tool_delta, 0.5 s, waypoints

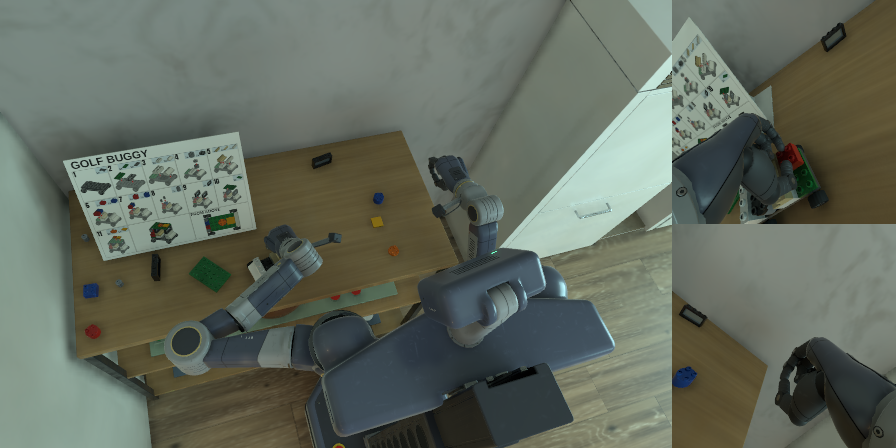R 371 1117 771, -14 87 48, -32 -50 80, 0, tips 17 40 105, 20 51 107, 7 44 67, -10 42 60, -22 40 55. L -32 1207 558, -2 100 2, 47 3 -88, 7, tips 18 -31 107, 18 -62 108, 6 -44 67, -10 -41 60, -22 -40 55. Base. Camera 1268, 8 88 47, 100 -9 0

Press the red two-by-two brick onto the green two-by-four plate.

R500500500500500500500t501502499i500498499m500500500r500500500l501500500 L500500504500500500496t500497498i501503498m500500500r500500500l501500499 B500500500
